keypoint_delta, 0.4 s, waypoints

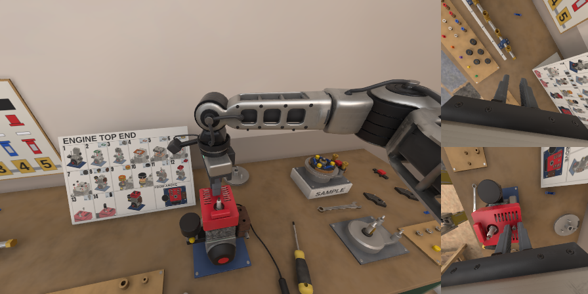R -14 329 305, 0 100 1, -28 0 96, 15. L -565 227 202, -22 96 20, 60 -3 80, 24. Base. Camera 542, 0 55 83, 100 0 0

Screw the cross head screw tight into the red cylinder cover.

R501500500521501519476501479 L500500500 B500500500
